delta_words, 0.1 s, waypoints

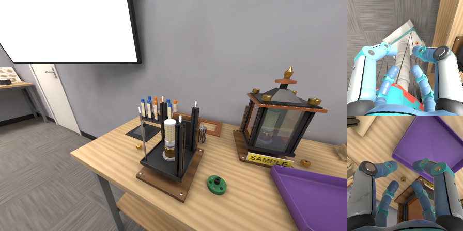R 557 138 164, 0 100 0, -89 0 46, 35, tips 0 -24 123, 24 0 123, 0 24 124, -24 0 123. L -351 -17 60, -2 100 -1, -29 0 96, 35, tips 0 24 123, 24 0 123, 0 -25 123, -24 0 123. Base. Head -7 24. Camera 1125, 0 41 91, 100 0 0

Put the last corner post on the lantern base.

R right 76 down 9 near 10 cw 1 open 1t500500500i501500499m500500500r499500499 L right 0 tipaway 0 open 1t500499500i501500500m500499500r500500500 B500500501 E504500
